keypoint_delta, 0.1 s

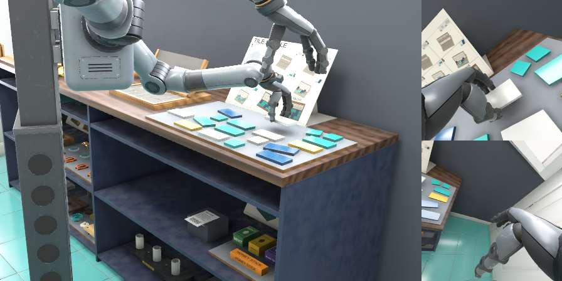R 177 196 1067, 0 100 -1, 96 0 28, 96, tips 17 -13 122, 29 106 123, 6 107 125, -18 107 121. L 242 465 1618, 0 100 -1, -72 -1 -70, 46, tips 17 -16 124, 26 -78 125, 6 -78 124, -13 -42 57. Base. Camera 528, 1 33 95, 100 -3 0

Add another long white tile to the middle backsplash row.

R499499501500501500500501500t500500500 L464489537511501510489501490t501489499i500504500m500506499r500499499 B500500500
